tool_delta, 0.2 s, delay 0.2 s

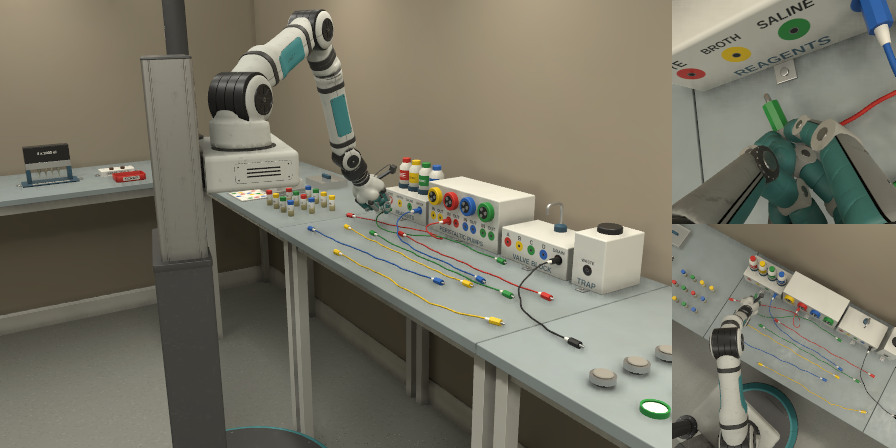R 134 533 2043, 45 77 46, -53 64 -55, 20, tips 0 30 93, 10 0 148, -4 -8 130, 7 -13 112, -8 -3 147. Base. Camera 578, -1 27 96, 100 3 0

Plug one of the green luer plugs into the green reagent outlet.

R526489497491512512505t500498505i495501497m495497494r504498493l506500497 B500500500
